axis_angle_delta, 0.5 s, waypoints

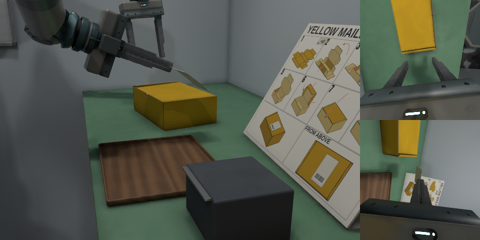R 711 44 179, 91 19 -38, 37 8 93, 0. L 708 394 162, 11 -12 -99, -96 -25 -7, 80. Base. Camera 594 -750 290, 18 94 -29, 98 -19 -1

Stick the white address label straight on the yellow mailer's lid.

right position: 1.7 15.4 -0.2; rotation: 0.02 0.00 1.00 2.9
left position: 0.0 0.0 0.0
base: 0.0 0.0 0.0
